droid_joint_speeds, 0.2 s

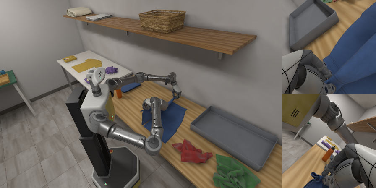R joints 68 37 -54 116 127 -61 -49, 405 85 221, -28 33 -90, -58 69 43, 0, tips 18 48 133, 26 61 136, 6 60 136, -11 54 132. L joints 55 56 -43 83 80 -77 -16, 717 355 110, -16 19 -97, -65 72 25, 2, tips 18 -44 133, 23 -62 135, 7 -62 135, -11 -57 131. Torso joints 694. Base. Camera 440 -959 1131, -5 81 -58, 100 -1 -9

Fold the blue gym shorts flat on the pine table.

[-0.22, 0.07, 0.07, -0.14, 0.08, -0.16, -0.29, 1.00, 0.000, 0.000, 0.000, 0.000, 0.000, 0.000, 0.000, 0.000, 0.000, 0.000, 0.000, 0.000, 0.09, -0.14, -0.08, -0.15, -0.08, -0.03, 0.01, 1.00, 0.000, 0.000, 0.000, 0.000, 0.000, 0.000, 0.000, 0.000, 0.000, 0.000, 0.000, 0.000, 0.000, 0.000, 0.000, 0.00]
